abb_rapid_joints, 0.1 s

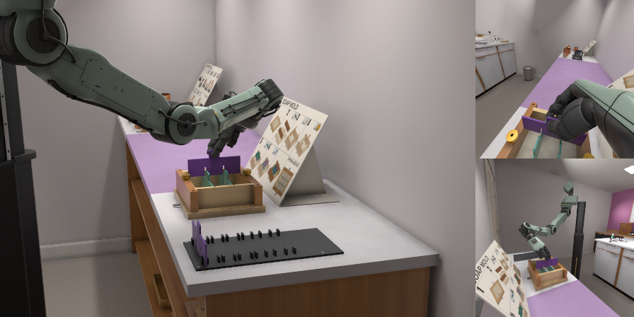R joints -74 53 49 49 -96 -38, 81 681 152, -41 -29 -87, -63 77 4, 0, tips 20 46 148, 31 63 150, 7 64 149, -14 52 68. Torso joints 686. Base. Camera 984 -833 559, -46 85 -24, 88 48 -1
MoveAbsJ [-74.3,52.6,49.0,48.5,-95.7,-37.7], vmax, fine, tool0;
g_MoveTo 0.0;
Set_thumb [19.6,45.7,148.0];
Set_index [31.0,62.9,150.0];
Set_middle [7.4,63.8,149.2];
Set_ring [-13.5,52.1,67.5];
Set_torso [685.7];
Set_base [0.0,0.0,0.0];

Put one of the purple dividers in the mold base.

MoveAbsJ [-74.3,52.7,48.2,48.5,-95.2,-38.3], vmax, fine, tool0;
Set_thumb [21.8,63.1,140.8];
Set_index [28.8,53.1,145.7];
Set_middle [6.9,55.8,145.2];
Set_base [0.1,0.0,0.0];
